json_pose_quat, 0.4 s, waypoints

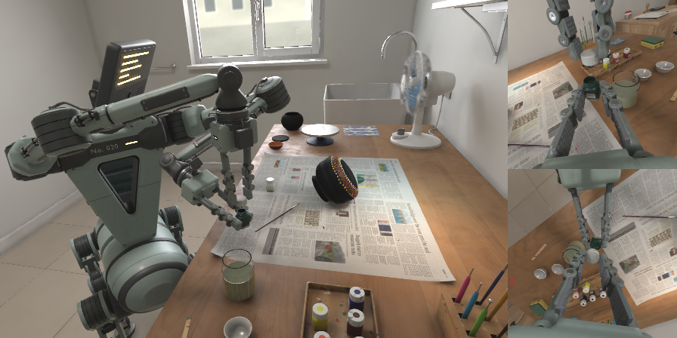R 543 183 961, 0 0 -100, -2 100 0, 26. L 523 187 884, 88 32 -34, 34 -94 0, 28. Camera 1078 -85 1283, -79 45 -41, 52 85 -6
{"right": {"position": [0.543, 0.183, 0.961], "rotation": [0.001, 0.012, -1.000, 0.001], "gripper": 0.026}, "left": {"position": [0.523, 0.187, 0.884], "rotation": [0.100, -0.806, -0.142, -0.565], "gripper": 0.028}}

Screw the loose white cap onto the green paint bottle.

{"right": {"position": [0.543, 0.183, 0.957], "rotation": [0.000, 0.011, -1.000, 0.000], "gripper": 0.016}, "left": {"position": [0.522, 0.182, 0.883], "rotation": [0.096, -0.807, -0.137, -0.566], "gripper": 0.014}}
